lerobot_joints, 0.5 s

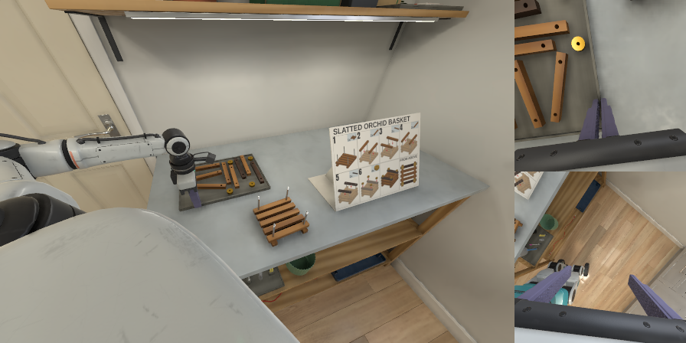R joints -10 132 36 92 -46 106 -154, 367 -351 410, 0 0 -100, 0 -100 0, 128. L joints 106 106 -119 116 80 -79 -16, 282 502 22, 1 1 -100, -48 -88 -1, 6. Torso joints 392. Base. Head 43 40. Camera 133 58 520, 56 52 -64, 68 -73 0
{"right_j1.pos": -10.3, "right_j2.pos": 131.8, "right_j3.pos": 36.5, "right_j4.pos": 92.1, "right_j5.pos": -46.1, "right_j6.pos": 105.6, "right_j7.pos": -153.9, "right_grip.pos": 100, "left_j1.pos": 105.5, "left_j2.pos": 105.7, "left_j3.pos": -118.8, "left_j4.pos": 116.3, "left_j5.pos": 79.5, "left_j6.pos": -79.3, "left_j7.pos": -15.8, "left_grip.pos": 5, "t1.pos": 391.6, "forward.pos": 0.0, "left.pos": 0.0, "turn_left.pos": 0.0, "pan.pos": 43.0, "tilt.pos": 40.1}

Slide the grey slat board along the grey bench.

{"right_j1.pos": -10.2, "right_j2.pos": 131.8, "right_j3.pos": 36.5, "right_j4.pos": 92.1, "right_j5.pos": -46.2, "right_j6.pos": 105.6, "right_j7.pos": -153.9, "right_grip.pos": 100, "left_j1.pos": 101.5, "left_j2.pos": 117.5, "left_j3.pos": -115.8, "left_j4.pos": 128.0, "left_j5.pos": 76.1, "left_j6.pos": -81.2, "left_j7.pos": -15.7, "left_grip.pos": 0, "t1.pos": 391.2, "forward.pos": -0.2, "left.pos": -0.1, "turn_left.pos": 0.0, "pan.pos": 43.0, "tilt.pos": 40.1}
